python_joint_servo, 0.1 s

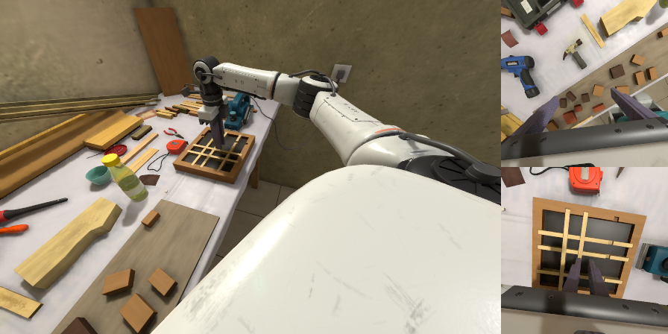R joints 84 45 -79 66 -97 95 -5, 570 -360 59, 0 -1 -100, 43 -90 1, 18. L joints 117 74 -84 120 113 -112 51, 330 329 226, 0 0 -100, 0 -100 0, 128. Torso joints 359. Base. Camera 125 -59 460, 48 -51 -71, -73 -68 0
right.servo_j([1.473, 0.782, -1.379, 1.154, -1.690, 1.657, -0.086])
right.gripper.move(0.018)
left.servo_j([2.034, 1.288, -1.473, 2.098, 1.976, -1.958, 0.895])
left.gripper.move(0.128)
torso.move(0.359)
base.move(0.000, 0.000, 0.000)

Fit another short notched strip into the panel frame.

right.servo_j([1.459, 0.782, -1.382, 1.155, -1.695, 1.642, -0.086])
right.gripper.move(0.019)
